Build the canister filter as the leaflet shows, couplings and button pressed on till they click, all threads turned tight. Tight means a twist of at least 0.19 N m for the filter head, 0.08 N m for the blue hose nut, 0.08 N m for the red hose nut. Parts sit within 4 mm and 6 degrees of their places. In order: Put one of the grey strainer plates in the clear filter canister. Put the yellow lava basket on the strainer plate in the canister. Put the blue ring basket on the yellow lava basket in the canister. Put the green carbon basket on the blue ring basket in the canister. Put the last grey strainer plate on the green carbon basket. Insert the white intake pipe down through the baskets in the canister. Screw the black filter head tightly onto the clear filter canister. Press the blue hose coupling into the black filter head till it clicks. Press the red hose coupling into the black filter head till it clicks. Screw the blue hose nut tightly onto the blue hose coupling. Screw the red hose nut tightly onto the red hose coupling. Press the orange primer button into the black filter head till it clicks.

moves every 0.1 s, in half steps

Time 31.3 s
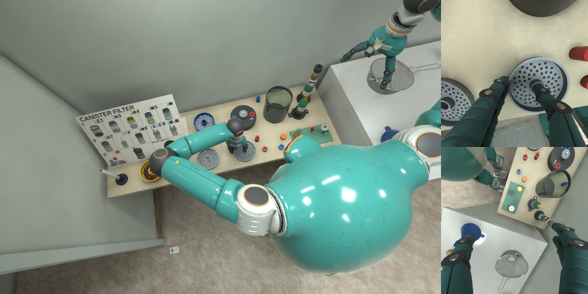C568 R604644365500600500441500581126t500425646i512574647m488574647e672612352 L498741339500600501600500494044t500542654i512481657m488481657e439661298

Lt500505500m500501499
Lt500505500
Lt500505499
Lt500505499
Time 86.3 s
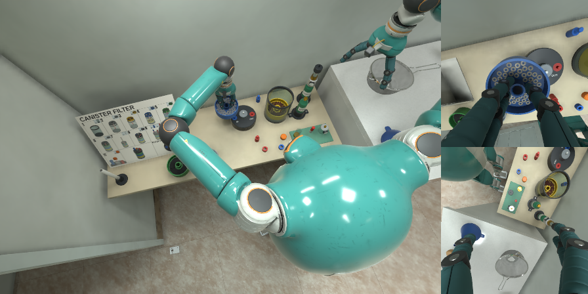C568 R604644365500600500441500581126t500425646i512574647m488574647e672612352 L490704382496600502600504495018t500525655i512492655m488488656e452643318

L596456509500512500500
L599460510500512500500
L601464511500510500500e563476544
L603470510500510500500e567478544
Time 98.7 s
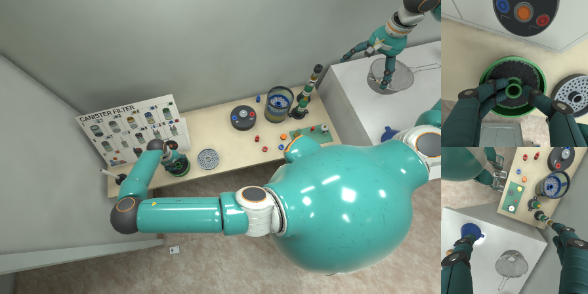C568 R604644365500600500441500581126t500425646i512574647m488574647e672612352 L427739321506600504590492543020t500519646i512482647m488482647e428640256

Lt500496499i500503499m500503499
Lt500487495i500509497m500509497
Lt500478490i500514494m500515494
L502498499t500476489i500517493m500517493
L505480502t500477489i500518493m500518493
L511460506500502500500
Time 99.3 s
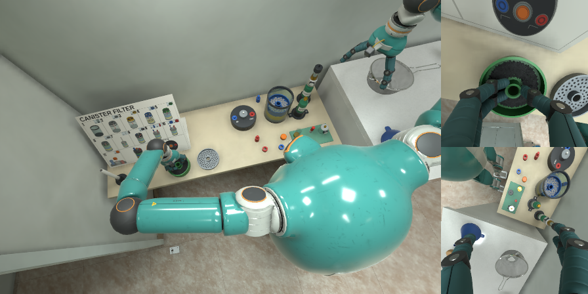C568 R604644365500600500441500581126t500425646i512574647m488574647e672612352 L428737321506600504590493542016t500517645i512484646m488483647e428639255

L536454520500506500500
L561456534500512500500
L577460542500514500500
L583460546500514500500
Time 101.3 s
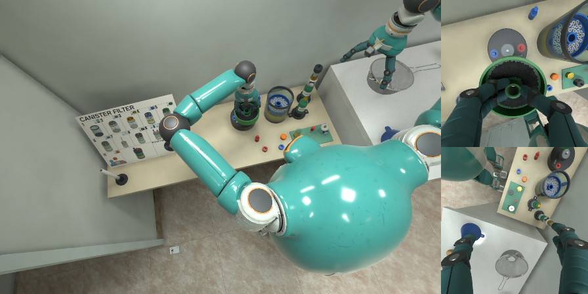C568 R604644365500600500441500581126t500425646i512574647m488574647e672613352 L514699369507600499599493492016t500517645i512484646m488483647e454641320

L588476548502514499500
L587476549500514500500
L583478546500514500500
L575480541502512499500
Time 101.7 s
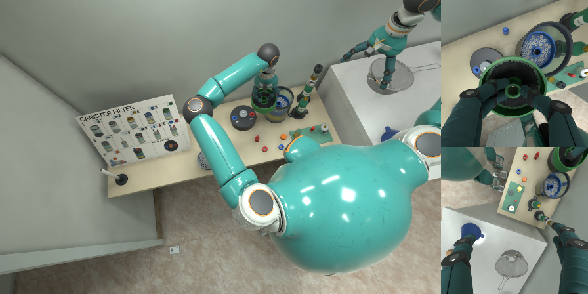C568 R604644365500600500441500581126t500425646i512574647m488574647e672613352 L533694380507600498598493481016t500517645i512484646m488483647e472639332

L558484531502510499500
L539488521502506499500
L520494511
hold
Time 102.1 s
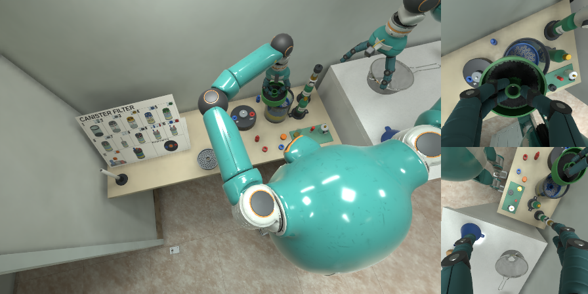C568 R604644365500600500441500581126t500425646i512574647m488574647e672613352 L543692385507600499597493476016t500517645i512484646m488483647e482638336

hold
hold
L500500500
hold
hold
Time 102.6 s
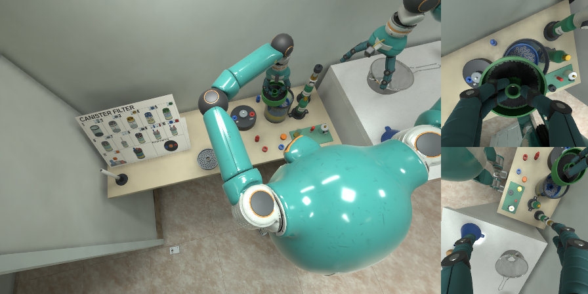C568 R604644365500600500441500581126t500425646i512574647m488574647e672613352 L543692385507600499597493476016t500517645i512484646m488483647e482638336

L519506510499502503500
L539512521500502506500
L546514524500500506500
L541516522500500506500
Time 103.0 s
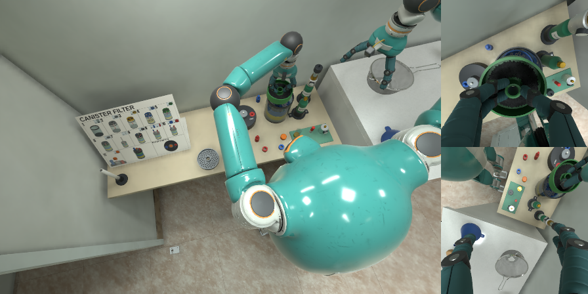C568 R604644365500600500441500581126t500425646i512574647m488574647e672613352 L550694389504600498597496476016t500517645i512484646m488483647e491638339

L528522515501500504500
L514526507
L503530503
L503532501
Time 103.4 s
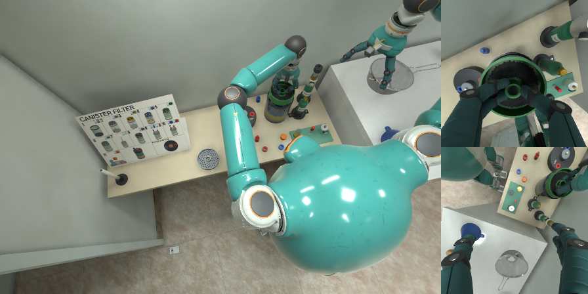C568 R604644365500600500441500581126t500425646i512574647m488574647e672613352 L553700391503600499597497476016t500517645i512484646m488483647e496641340

L500540500
L500546500
L500548500
L500544500
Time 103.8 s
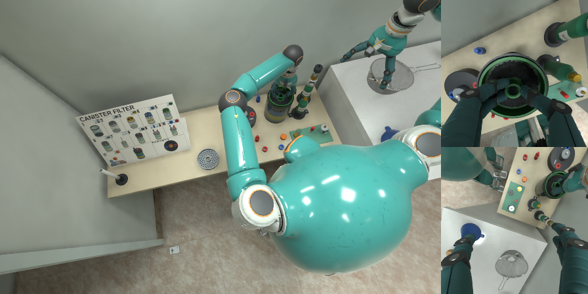C568 R604644365500600500441500581126t500425646i512574647m488574647e672613352 L553710391503600499597497476016t500517645i512484646m488483647e497646340

L500534500
L500524500
L500512500
Lt500479491i500519492
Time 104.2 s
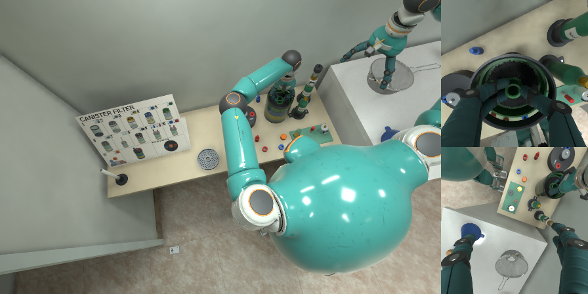C568 R604644365500600500441500581126t500425646i512574647m488574647e672613352 L553715391503600499597497476016t500517645i512484646m488483647e497649340

hold
hold
Lt500489496i500509497m500510497
Lt500499500i500500501m500500501
Lt500501500i500498500m500498500
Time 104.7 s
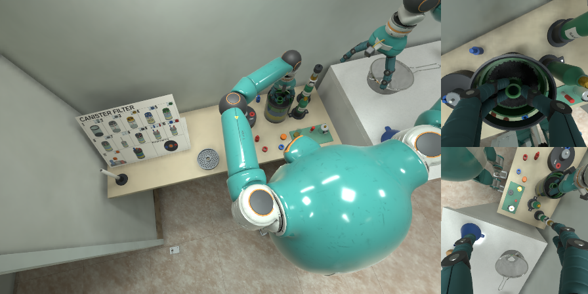C568 R604644365500600500441500581126t500425646i512574647m488574647e672613352 L553715391503600499597497476018t500518645i512483647m488482647e497649340

Lt500502500i500497500m500497500
Lt500503499i500497499m500497499
Lt500504499i500497499m500497499
Li500497500m500497500
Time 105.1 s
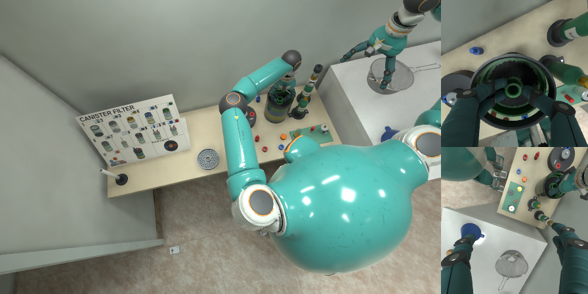C568 R604644365500600500441500581126t500425646i512574647m488574647e672613352 L553715391503600499597497476026t500522645i512479646m488479647e497649340

Lt500502500i500497500m500498500
hold
Lt500501501
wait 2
L500478500t500503500i500497500m500497500
L497456499t500503500
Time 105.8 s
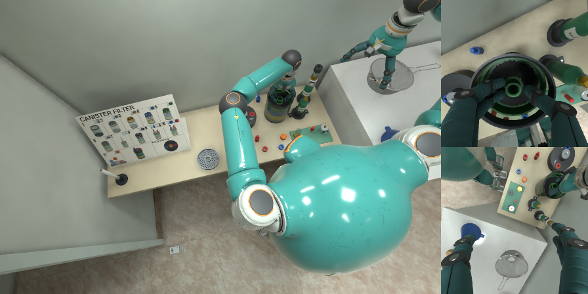C568 R604644365500600500441500581126t500425646i512574647m488574647e672613352 L553713391502600499597497476031t500524646i512477647m488477647e497648340

L483442490500498500500
L465448473500494500500
L438466458500490500500
L420488446498488501500
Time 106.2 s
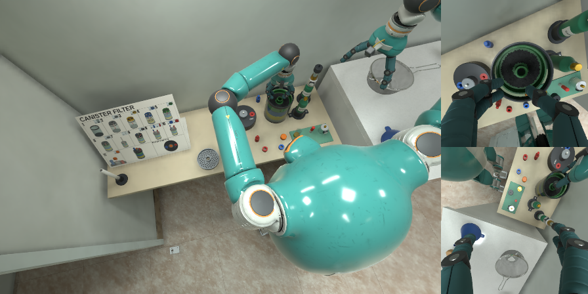C568 R604644365500600500441500581126t500425646i512574647m488574647e672613352 L546703386503600500598498480035t500527646i512474647m488474647e486642338

L411500439498488501500
L411502439500488500500
L411504439500488500500
L413508438498488501500
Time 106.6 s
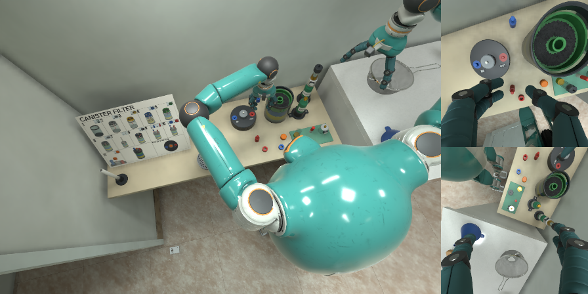C568 R604644365500600500441500581126t500425646i512574647m488574647e672613352 L526703372502600501599498489036t500527646i512474647m488474647e464642328

L413514440497486499500
L414518442497486499500
L414524442498488501500
L414528442500488500500
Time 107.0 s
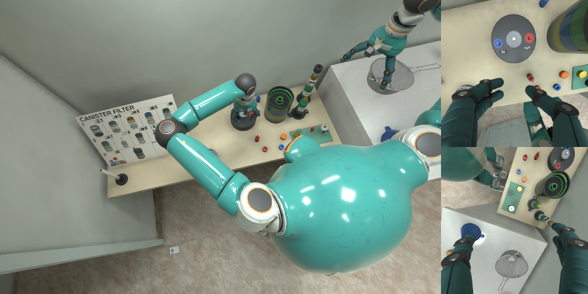C568 R604644365500600500441500581126t500425646i512574647m488574647e672613352 L507707359503600500600497499036t500527646i512474647m488474647e447643313

L417532443500486500500e440498416
L417536443500486500500e447496416
L419540444500488500500
L419546444497488499500
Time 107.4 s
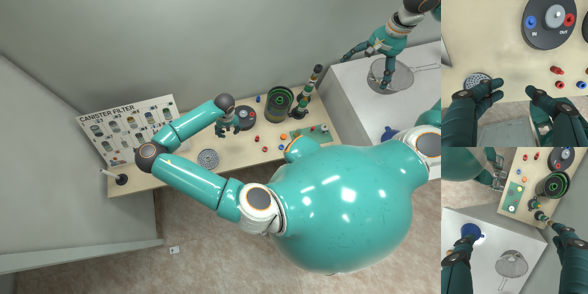C568 R604644365500600500441500581126t500425646i512574647m488574647e672613352 L489715347503600501600497508036t500527646i512474647m488474647e435643294

L421542448500486500500
L421546448500486500500
L426544450500488500500
L434540453500490500500
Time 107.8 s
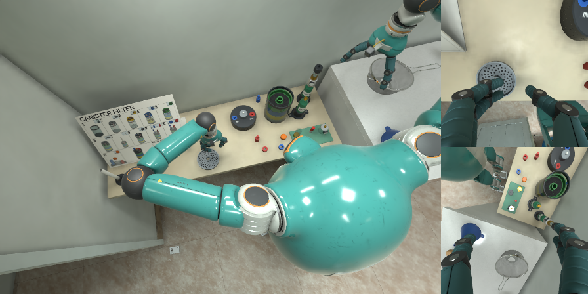C568 R604644365500600500441500581126t500425646i512574647m488574647e672613352 L472724335503600501598497518036t500527646i512474647m488474647e429643276

L449532464500492500500
L462522476500494500500
L480510489
hold
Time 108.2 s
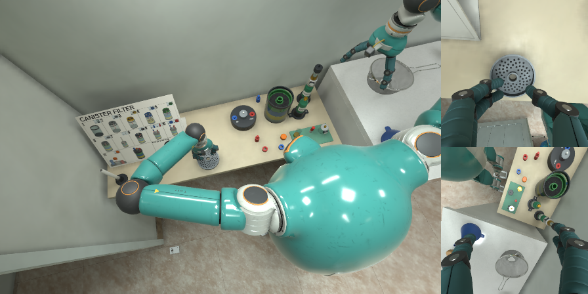C568 R604644365500600500441500581126t500425646i512574647m488574647e672613352 L464729329503600502597496523036t500527646i512474647m488474647e428642268

hold
hold
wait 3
L500516500
L501534502
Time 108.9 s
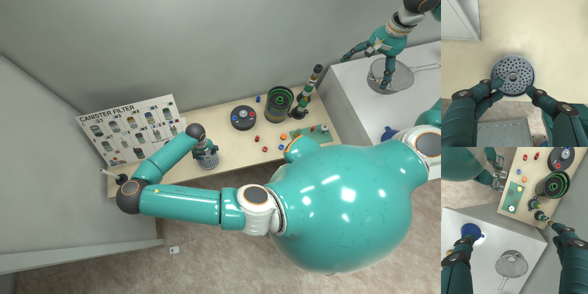C568 R604644365500600500441500581126t500425646i512574647m488574647e672613352 L464730330503600502597497522036t500527646i512474647m488474647e428642268

L501544502
L500546500
L500536500e502514510
L500526500
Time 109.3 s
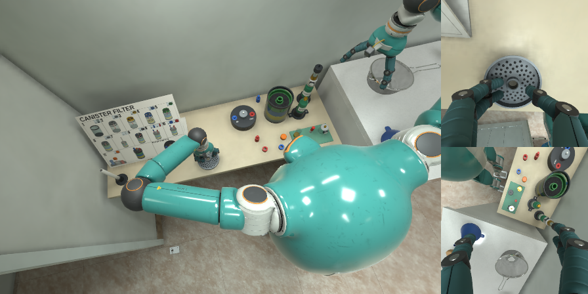C568 R604644365500600500441500581126t500425646i512574647m488574647e672613352 L464739330503600501597497522036t500527646i512474647m488474647e428647271

L499518503
L499518498
hold
hold
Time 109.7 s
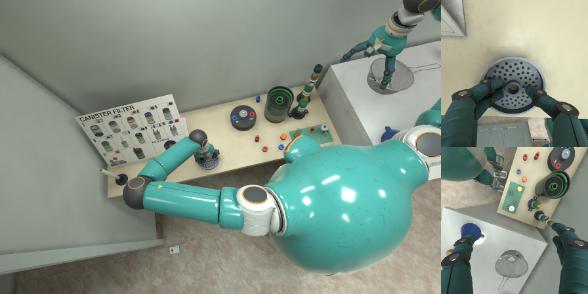C568 R604644365500600500441500581126t500425646i512574647m488574647e672613352 L464743330503600501597497522036t500527646i512474647m488474647e428649272

hold
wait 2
L500502500t500495500i500505500m500505500
L500504500
Lt500495500i500505500m500505500
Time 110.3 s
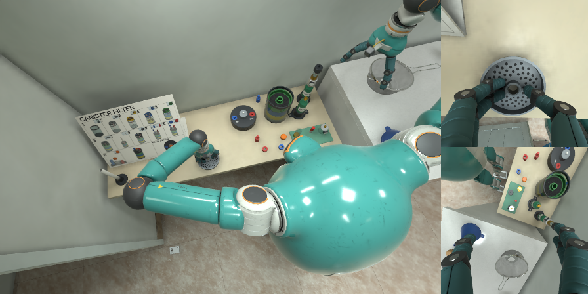C568 R604644365500600500441500581126t500425646i512574647m488574647e672613352 L464743330503600501597497522028t500523646i512478647m488478647e428649272

Lt500495500i500505500m500505500
Lt500495500i500505500m500505500
Lt500495500i500505500m500505500
Lt500500499i500505500m500501500
Lt500495498i500503499m500504498
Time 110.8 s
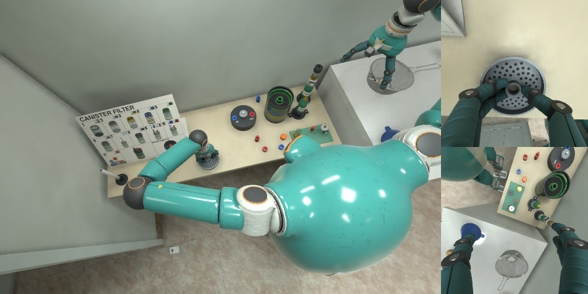C568 R604644365500600500441500581126t500425646i512574647m488574647e672613352 L464743330503600501597497522021t500520646i512482647m488481647e428649272

Lt500486494i500509496m500511496
Lt500478491i500514494m500516494
L501496502m500516494
L505480502
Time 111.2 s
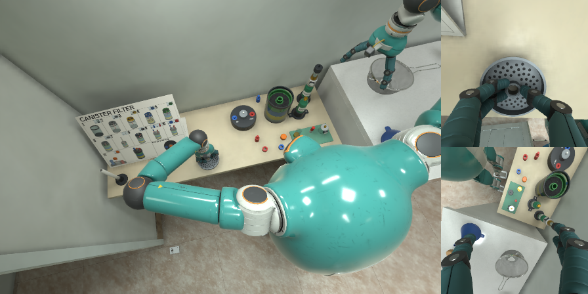C568 R604644365500600500441500581126t500425646i512574647m488574647e672613352 L464743330503600501597497522017t500517645i512484646m488482646e428649272

L511460506t500482492
L532450521500506500500
L554450537500510500500
L569450548500512500500
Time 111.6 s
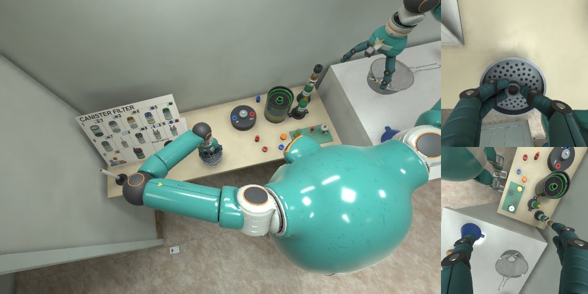C568 R604644365500600500441500581126t500425646i512574647m488574647e672612352 L471733334503600502598497519017t500517645i512484646m488482646e429647276

L575450552500514500500
L575450552500514500500e525496578
L575450552500514500500e532492580
L577452551498514501500
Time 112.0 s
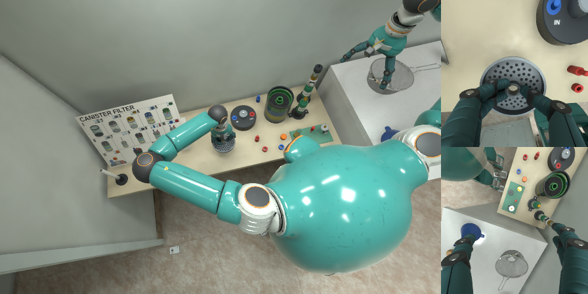C568 R604644365500600500441500581126t500425646i512574647m488574647e672613352 L487723346503600501600497508017t500517645i512484646m488482646e434647292

L577452553500514500500
L579458552500514500500
L577460553500514500500
L578460555500512500500
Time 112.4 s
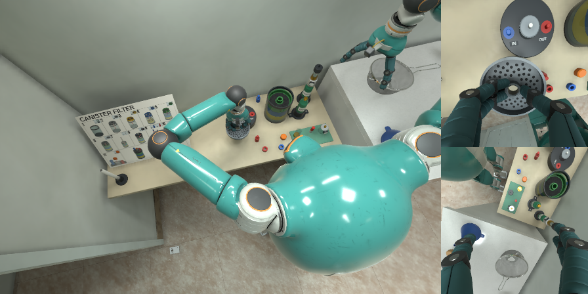C568 R604644365500600500441500581126t500425646i512574647m488574647e672612352 L504713357503600500600497498017t500517645i512484646m488482646e444646309

L581460556500512500500
L583464555502514499500
L582466553502514499500
L581466556500514500500
